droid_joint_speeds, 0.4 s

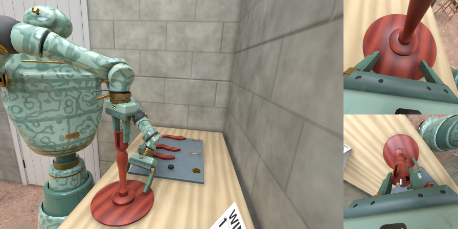R joints 120 -7 -124 69 152 -81 171, 497 46 262, 0 0 -100, -100 -4 0, 43. L joints 25 26 -32 91 84 -76 -27, 478 105 29, 21 -64 -74, -95 -31 0, 109. Torso joints 366. Base. Camera 993 -247 505, -65 71 -27, 73 69 4

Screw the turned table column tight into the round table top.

[-0.21, 0.12, 0.37, 0.00, -0.32, -0.28, -1.25, 0.49, 0.00, 0.00, 0.00, 0.00, 0.00, 0.00, 0.00, 0.00, 0.000, 0.000, 0.000, 0.000]
